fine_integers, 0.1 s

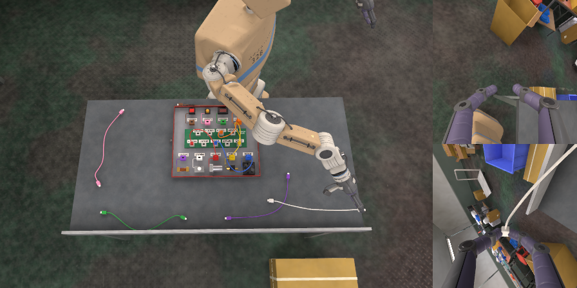R 720 -433 242, 79 -31 -53, -30 56 -77, 8, tips 0 -12 146, 0 13 146. L 464 352 283, 59 -2 -81, 53 -74 41, 27, tips 0 22 146, 0 -22 147. Base. Camera 343 -843 1437, -17 29 -94, 88 48 0
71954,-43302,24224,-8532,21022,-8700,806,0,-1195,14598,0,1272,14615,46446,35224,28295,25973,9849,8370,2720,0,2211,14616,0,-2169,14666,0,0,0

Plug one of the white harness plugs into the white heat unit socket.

72250,-43164,24466,-8608,20944,-8774,0,0,104,14000,0,-625,13715,46438,35231,28296,25963,9848,8361,2730,0,2219,14638,0,-2201,14677,-1,-2,-1
